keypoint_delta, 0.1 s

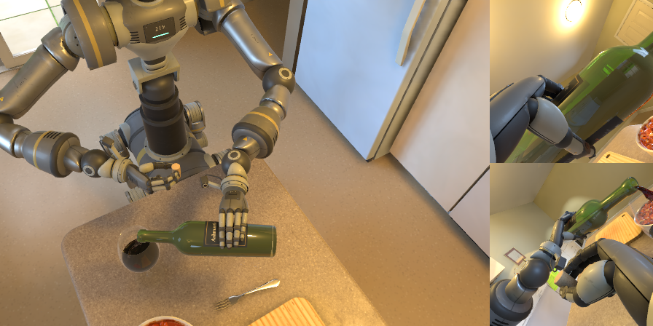R -151 848 587, 93 0 37, 37 0 -93, 16, tips 10 26 104, 19 54 105, 6 55 105, -8 36 47, -18 35 43. L -13 837 392, -1 53 -85, 5 84 53, 66, tips 12 2 105, 17 -78 107, 3 -75 106, -11 -76 103, -23 -76 91. Camera 1080, 3 81 59, 100 -3 0

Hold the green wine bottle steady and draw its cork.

R499500501506499486495499514t502515495i499493498m499494498r500499500l501499501 L500498501499486492500512508t498450493i499519501m500519496r501509500l498502501
